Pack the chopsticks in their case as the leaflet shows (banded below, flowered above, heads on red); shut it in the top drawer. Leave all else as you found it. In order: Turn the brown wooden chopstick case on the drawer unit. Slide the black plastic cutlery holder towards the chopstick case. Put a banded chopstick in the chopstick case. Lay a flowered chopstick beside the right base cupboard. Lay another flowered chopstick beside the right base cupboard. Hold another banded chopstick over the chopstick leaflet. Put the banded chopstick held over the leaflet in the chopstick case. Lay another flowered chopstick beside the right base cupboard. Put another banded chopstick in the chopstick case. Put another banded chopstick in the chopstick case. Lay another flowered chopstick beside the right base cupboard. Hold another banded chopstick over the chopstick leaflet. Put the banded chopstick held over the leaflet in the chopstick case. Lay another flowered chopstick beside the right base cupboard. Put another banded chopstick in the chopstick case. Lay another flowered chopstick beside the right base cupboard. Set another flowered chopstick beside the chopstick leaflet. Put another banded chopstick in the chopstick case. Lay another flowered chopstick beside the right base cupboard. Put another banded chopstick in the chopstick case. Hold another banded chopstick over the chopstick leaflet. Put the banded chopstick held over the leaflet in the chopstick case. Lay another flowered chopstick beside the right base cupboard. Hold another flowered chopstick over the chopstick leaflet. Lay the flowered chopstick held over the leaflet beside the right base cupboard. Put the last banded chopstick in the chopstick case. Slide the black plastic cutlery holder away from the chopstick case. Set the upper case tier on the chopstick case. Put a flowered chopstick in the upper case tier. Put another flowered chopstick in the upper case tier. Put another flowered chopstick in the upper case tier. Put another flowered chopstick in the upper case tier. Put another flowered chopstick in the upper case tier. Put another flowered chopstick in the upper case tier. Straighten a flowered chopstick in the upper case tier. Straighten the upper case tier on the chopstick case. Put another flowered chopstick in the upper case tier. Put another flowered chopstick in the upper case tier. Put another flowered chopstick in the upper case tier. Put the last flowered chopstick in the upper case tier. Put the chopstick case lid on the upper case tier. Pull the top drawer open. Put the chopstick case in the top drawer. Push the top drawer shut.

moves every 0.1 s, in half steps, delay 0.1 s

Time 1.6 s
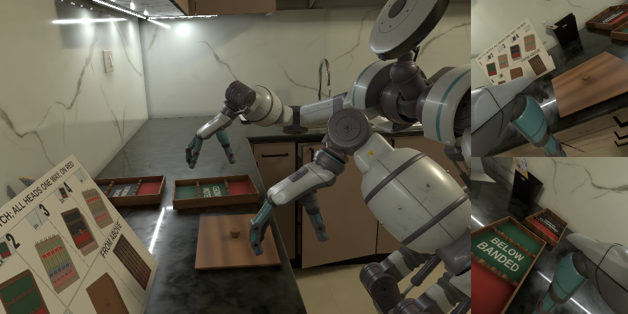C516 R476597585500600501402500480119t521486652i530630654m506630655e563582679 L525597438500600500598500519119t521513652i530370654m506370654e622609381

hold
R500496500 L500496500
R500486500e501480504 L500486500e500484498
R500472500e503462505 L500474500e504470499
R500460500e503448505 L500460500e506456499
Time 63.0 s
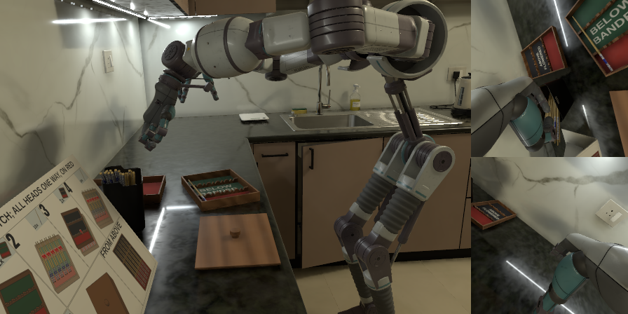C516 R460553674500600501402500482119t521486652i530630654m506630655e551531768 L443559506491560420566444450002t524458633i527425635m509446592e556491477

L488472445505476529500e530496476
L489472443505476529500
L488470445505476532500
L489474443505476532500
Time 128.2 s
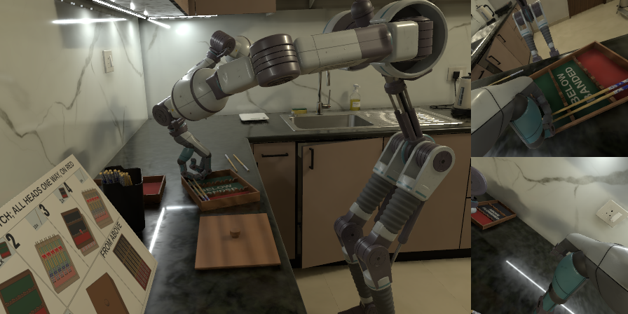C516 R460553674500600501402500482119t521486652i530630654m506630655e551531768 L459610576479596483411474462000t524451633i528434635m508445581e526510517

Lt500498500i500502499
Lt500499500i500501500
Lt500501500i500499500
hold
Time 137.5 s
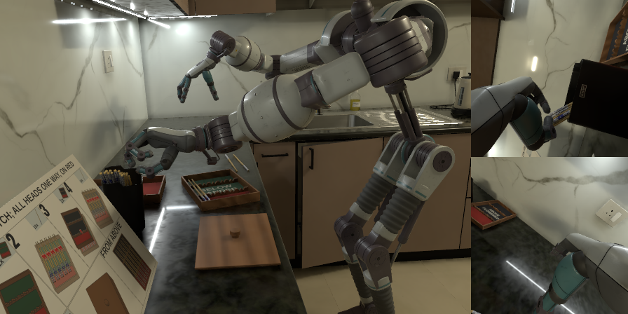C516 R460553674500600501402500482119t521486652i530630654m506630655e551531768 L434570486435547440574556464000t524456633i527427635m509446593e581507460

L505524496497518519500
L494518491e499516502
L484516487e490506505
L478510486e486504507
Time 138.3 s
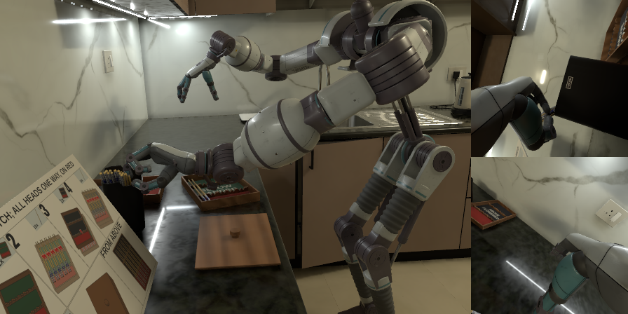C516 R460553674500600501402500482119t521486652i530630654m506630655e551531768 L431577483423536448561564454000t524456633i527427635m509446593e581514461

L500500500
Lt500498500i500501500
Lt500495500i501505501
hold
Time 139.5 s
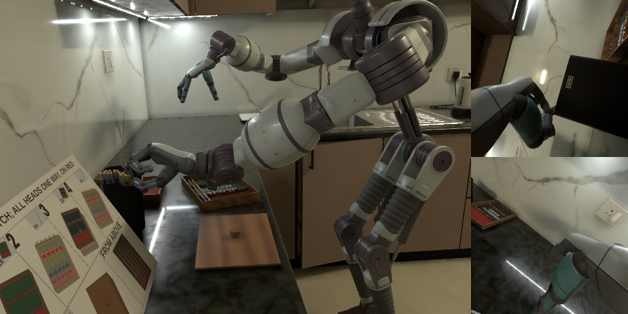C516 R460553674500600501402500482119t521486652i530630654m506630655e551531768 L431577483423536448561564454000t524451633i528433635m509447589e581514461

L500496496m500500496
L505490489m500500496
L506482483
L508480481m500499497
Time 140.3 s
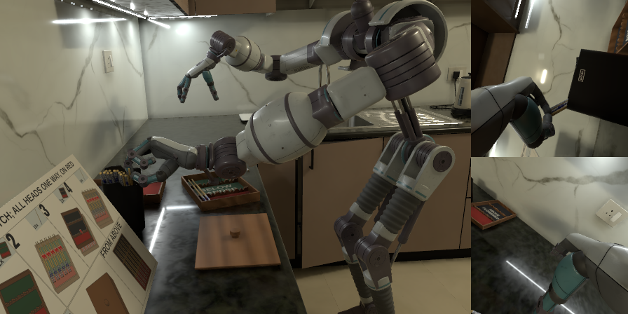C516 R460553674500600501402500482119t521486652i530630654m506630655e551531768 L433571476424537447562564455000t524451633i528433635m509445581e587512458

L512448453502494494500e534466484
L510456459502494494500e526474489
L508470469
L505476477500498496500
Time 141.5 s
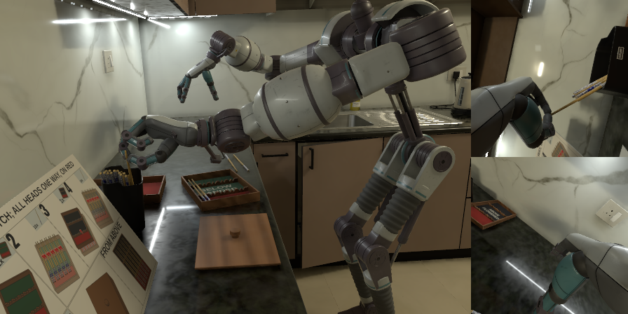C516 R460553674500600501402501482119t521486652i530630654m506630655e551531768 L437556461430543443570559460000t524451633i528433635m509445581e596502454

L517430437503492492500
L515432436503494492500
L513432439502496494500
L511442445e528474494
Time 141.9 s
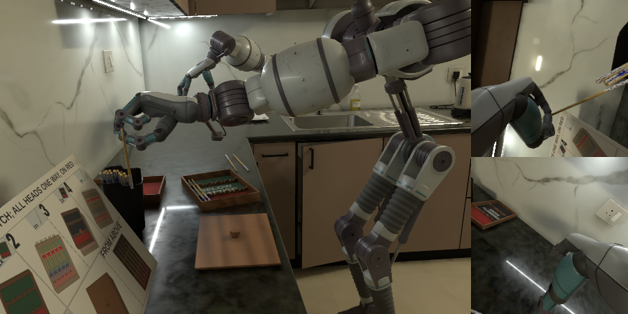C516 R460553674500600501402500482119t521486652i530630654m506630655e551531768 L440541448436548440575556465000t524451633i528433635m509445581e603495452

L511454457e517480496
L509466468
L505474477
L501486487
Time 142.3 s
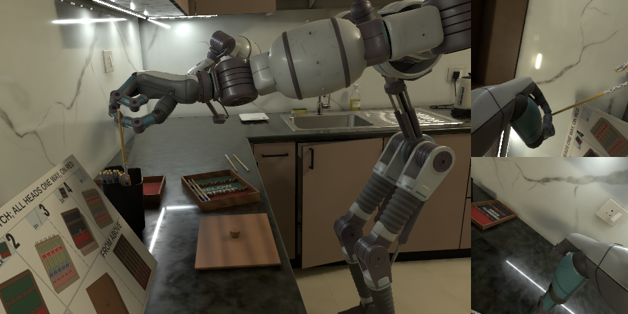C516 R460553674500600501402500482119t521486652i530630654m506630655e551531768 L443531439437549440576555466000t524451633i528433635m509445581e608491451

L500490493
hold
hold
hold
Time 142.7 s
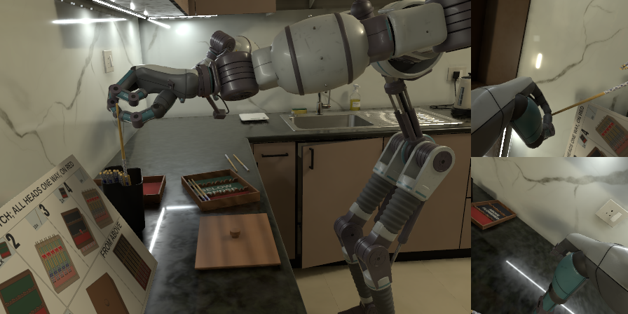C516 R460553674500600501402500482119t521486652i530630654m506630655e551531768 L443528437437549440576555466000t524451633i528433635m509445581e609490450

L511500543507496497500
L520500587513494492500e502474501
L525498612515494488500e500476500
L527500613515494488500e496486502
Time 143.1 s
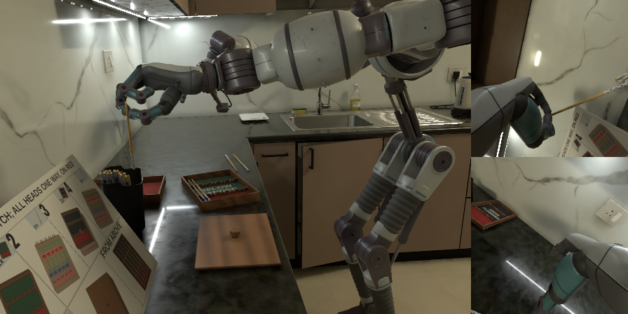C516 R460553674500600501402500482119t521486652i530630654m506630655e551531768 L446529448440554441578555471000t524451633i528433635m509445581e610488451

L526510610515492488500e489492502
L524508606515492488500e480484506
Re501496503 L524516606515494488500e475480510
L524518606515494488500e469480511
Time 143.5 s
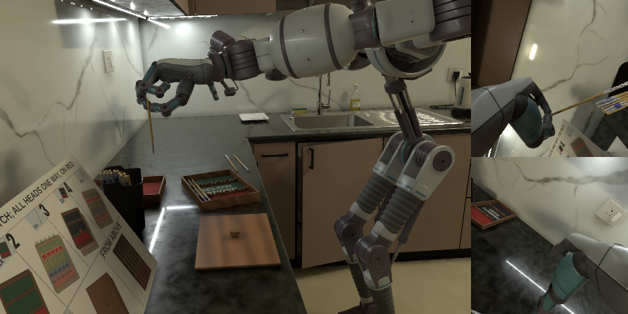C516 R460553674500600501402501482119t521486652i530630654m506630655e551530768 L452530470448565444584551480000t524451633i528433635m509445581e608486451

L526520607515494488500e462480514
L523516608517494489500
L522522605515494488500
L524530603515492488500e446484520
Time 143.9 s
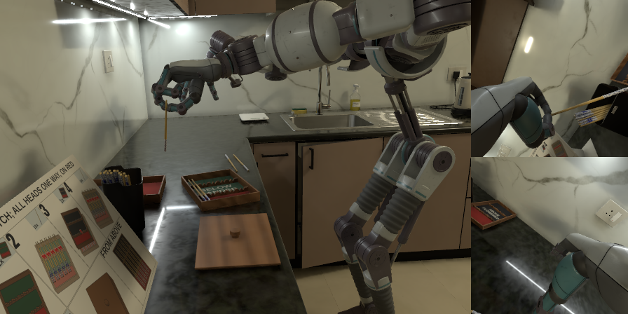C516 R460553674500600501402500482119t521486652i530630654m506630655e551530768 L457535493455574450588546489000t524451633i528434635m509445581e601482454

L522532602515492488500e442482524
L522534602515494488500e440486526
L523538601515494488500e439490527
L523536601514494490500e435494530
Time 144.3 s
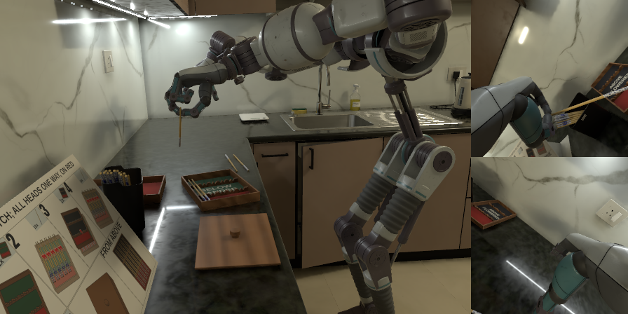C516 R460553674500600501402501482119t521486652i530630654m506630655e551530768 L463543514464582456592539498000t524451633i528434635m509445581e590480458

L524542599515494488500e433498533
L522544598515494488500e432498535
L522548595514494490500e432506539
L522548595514494490500e430512543
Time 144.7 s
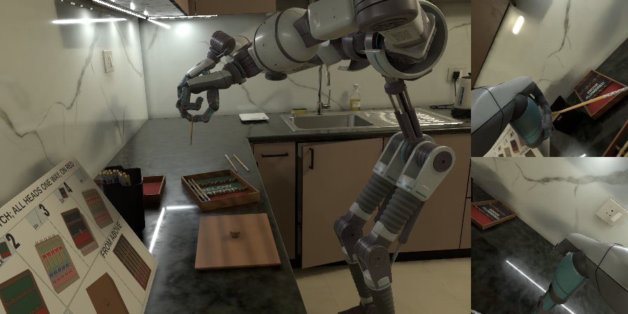C516 R460553674500600501402501482119t521486652i530630654m506630655e551530768 L468552535472589464594532505000t524451633i528434635m509445581e577479465

L522548595514494490500e430514545
L523554593514496490500e432520546
L518548593513496492500e435518549
Re503502499 L525564590513494487500e434530550
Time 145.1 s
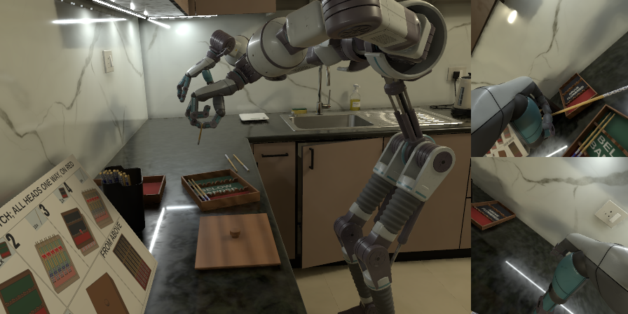C516 R460552674500600501402500482119t521486652i530630654m506630654e551531768 L473562555479593472596525512000t524451633i528434635m509445581e563481473

L518554590514494490500e437528552
L523570589514496490500e438542555
L519558589513496492500e444540554
L520562587513494492500e445546555
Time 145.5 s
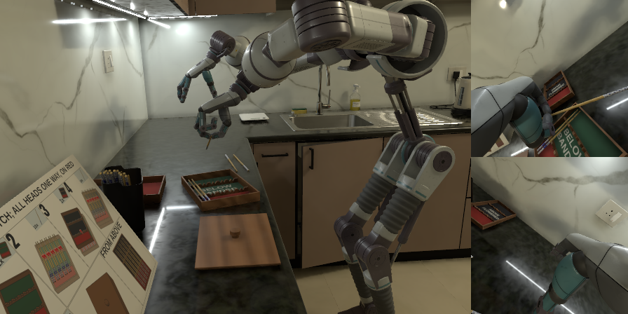C516 R460552674500600501402500482119t521486652i530630654m506630654e551531768 L477575574487597480597517517000t524451633i528434635m509445581e549488484

L521566585513494492500e449550557
L521568585513496492500e454552556
L519568584513496492500e457556558
L520570582513496492500e461558556
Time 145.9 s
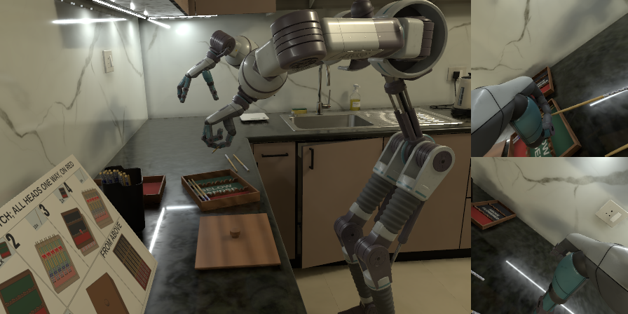C516 R460553674500600501402500482119t521486652i530630654m506630654e551531768 L482589592494599488597509523000t524451633i528434635m509445581e538498496

L520570582513496492500e466562556
L518570576512496493500t501497499e471562555
L512574551508496495500e483558541
L506572523e494550524
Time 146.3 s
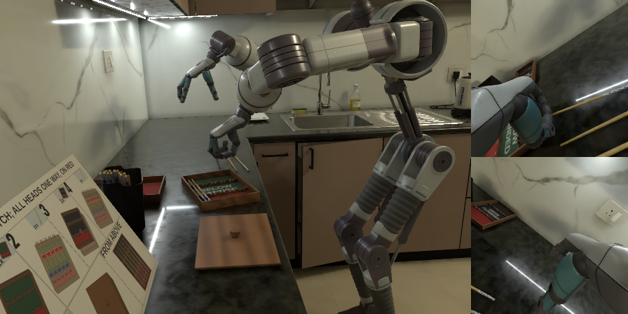C516 R460553674500600501402501482119t521486652i530630654m506630654e551531768 L486604609500600495597501526000t524450633i528434635m509445581e531511508

L502556504503500499500e501534510
L503538499
L498520499
L500514500
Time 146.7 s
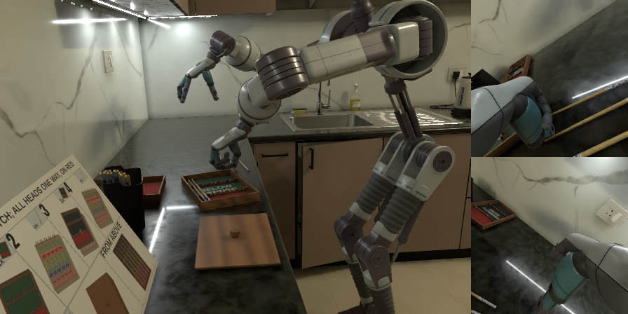C516 R460553674500600501402500482119t521486652i530630654m506630654e551531768 L487614610501600497596500527000t524450633i528433636m509445581e530518512

L502508501
hold
hold
L500504500t501498499
Lt500499500i500501500
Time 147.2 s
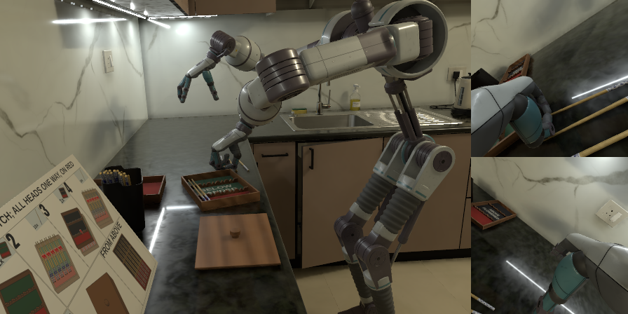C516 R460553674500600501402500482119t521486652i530630654m506630654e551531768 L487615610501600497596500527000t524450632i528433635m509445581e530520512

Lt500501500i500499500
hold
Lt500502500i500498500
hold
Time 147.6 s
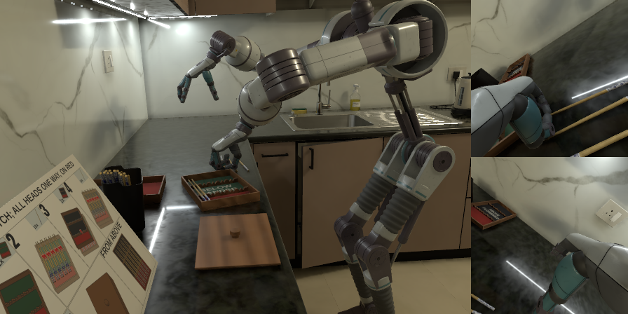C516 R460553674500600501402500482119t521486652i530630654m506630654e551531768 L487615610501600497596500527000t524451632i528433635m509445581e530520511

Lt500504500i499496500
Lt500507501i498491501m500500503
Li498490501m500500507
Lt500504501i498491502m500501509
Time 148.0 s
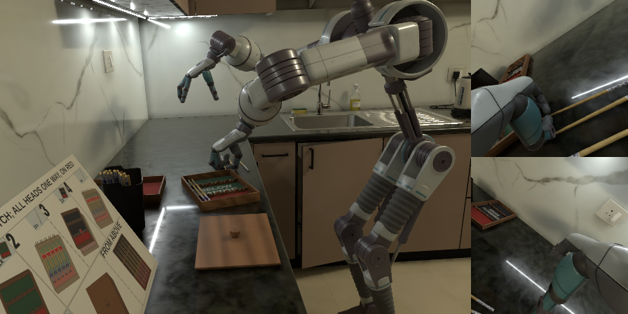C516 R460553674500600501402500482119t521486652i530630654m506630654e551531768 L487615610501600497596500526000t524456633i527428634m509445583e530520512

L498500499i499494502m500500507
L498486499m500500505
L498470499
L498452496i500501501m500500502e498466492
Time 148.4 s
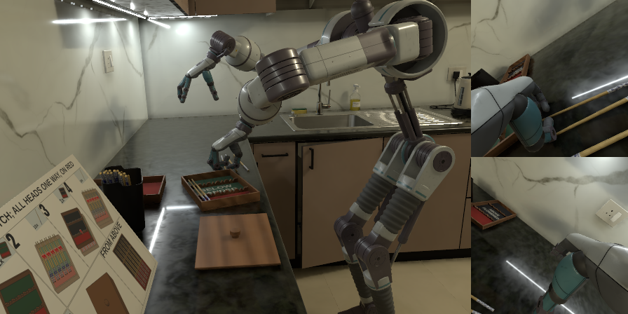C516 R460553674500600501402500482119t521486652i530630654m506630654e551531768 L487613610501600497596500526005t524459634i526421636m509446591e530519511

L496442488497500501500i500504500e500460488
L486440460493502503500e511452469
L477446433491504503500e523450453
L468450413490504505500i500501499e531448444
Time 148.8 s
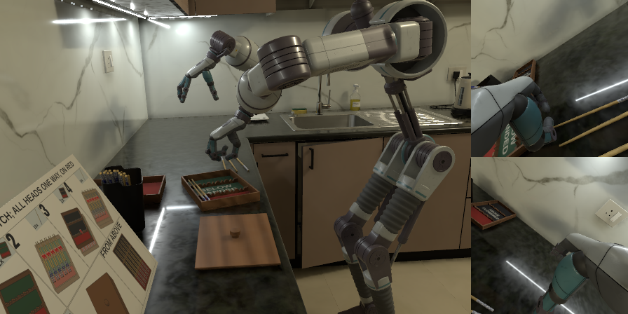C516 R460553674500600501402500482119t521486652i530630654m506630654e551531768 L485602605499600494597502525003t524459634i526424636m509446593e531512508

L469450408490504505500e536444440
L469454408488506504500
L468452410488506504500
L468452410487504506500e540458452
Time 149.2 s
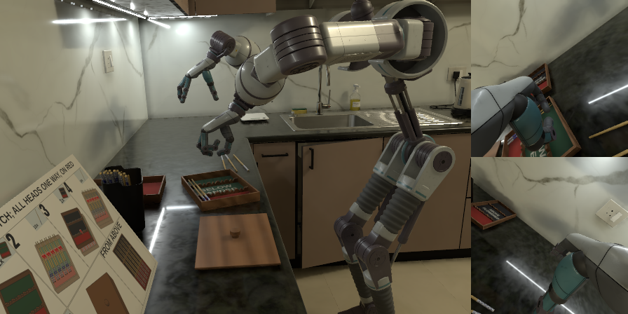C516 R460553674500600501402500482119t521486652i530630654m506630654e551531768 L478592586495599486597508521003t524459634i527425635m509446593e538501496

L468454410487504506500e540456457
L466454409485504505500e542458453
L466456409486504503500e543466456
L466456409486504503500e543470459
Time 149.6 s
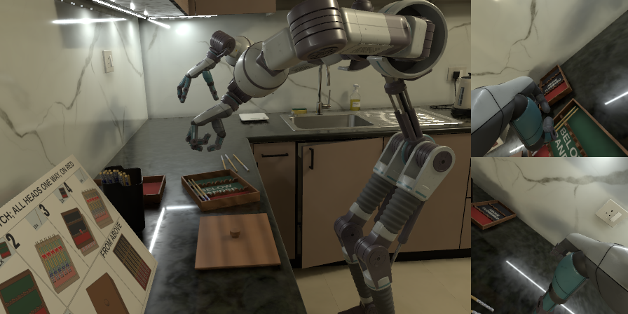C516 R460553674500600501402500482119t521486652i530630654m506630654e551531768 L471582566491597477598513517003t524459634i527425635m509446593e547492486

L467454407487504506500e546466463
L469458408485504505500e544470464
L469456408485504505500e541476470
L469460408486502503500e541476470
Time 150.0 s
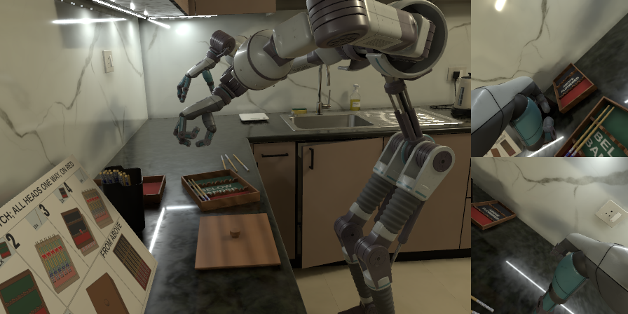C516 R460552674500600501402500482119t521486652i530630654m506630654e551530768 L464573547487594468598517513003t524459634i527425635m509446593e557486478

L467458407485502505500e538476475
L464456408485502505500
L466462409483504504500
L467460407483502504500e532486480
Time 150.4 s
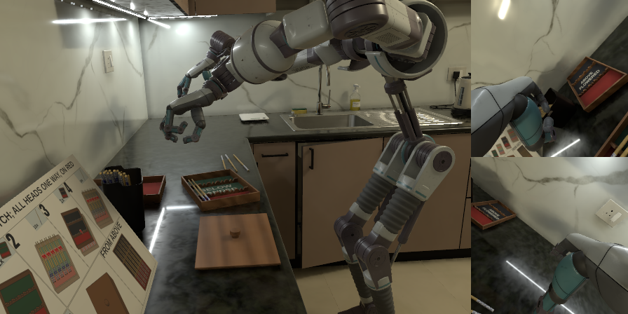C516 R460553674500600501402500482119t521486652i530630654m506630654e551531768 L457564527485590459597521509003t524459634i527425635m509446593e565481472

L467462407484502502500e531484482
L465462406486502503500e530484484
L464464408484502502500e522488488
L465462406483502504500e521488490
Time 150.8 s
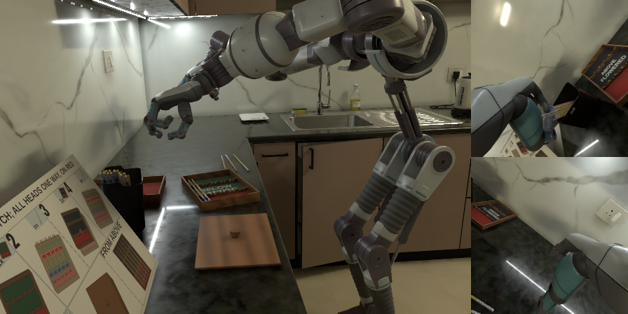C516 R460553674500600501402500482119t521486652i530630654m506630654e551531768 L450556508482584449597523505003t524459634i527425635m509446593e571478468

L465464406483502504500e518492490
L465464406483502504500e517492492
L465466406483500501500e510494495
L467466404483500501500
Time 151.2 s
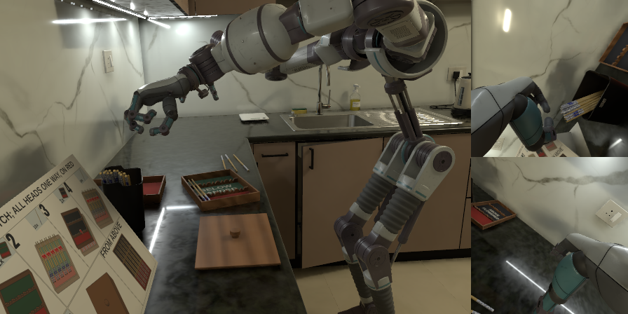C516 R460553674500600501402500482119t521486652i530630654m506630654e551531768 L442548488480578440597525501003t524459634i527425635m509446593e575476466

L466464409483500501500e508514491
L473476420486500500500e505520492
L478480435487500501500
L483480453
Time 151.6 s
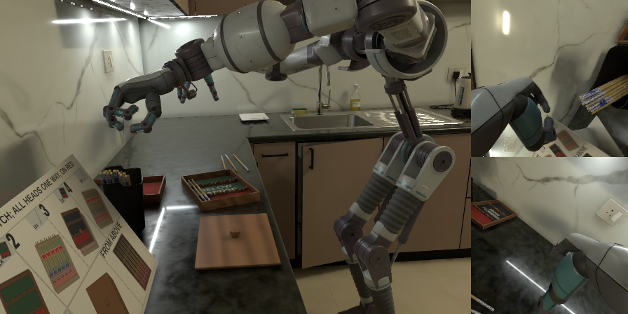C516 R460553674500600501402500482119t521486652i530630654m506630654e551531768 L436542469481571432597524498003t524459634i527425635m509446593e576478465

L487488468494500501500
L491494480496500500500
L495498490
hold
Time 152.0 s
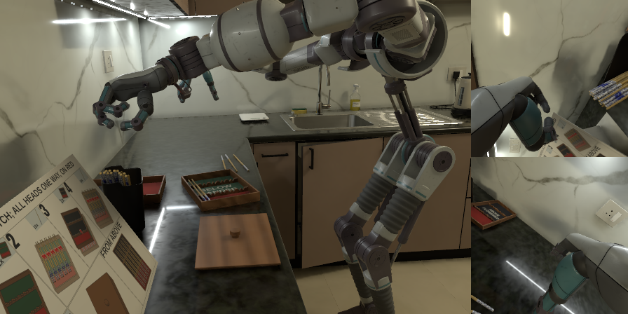C516 R460553674500600501402500482119t521486652i530630654m506630654e551531768 L433539463481568429597524497003t524459634i527425635m509446593e576478465

L501500498499500502500
hold
L500500500
L498502503501500498500
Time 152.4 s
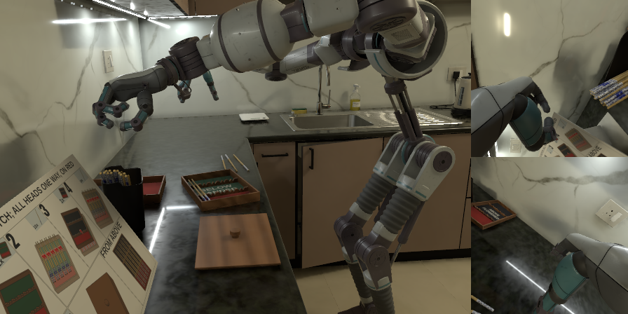C516 R460553674500600501402500482119t521486652i530630654m506630654e551531768 L433539463481568429597525497003t524459634i527425635m509446593e576479465

L488520523501492491500
L476542544503486485500
L469554559503482481500e414500559
L470554557503480481500e415498564
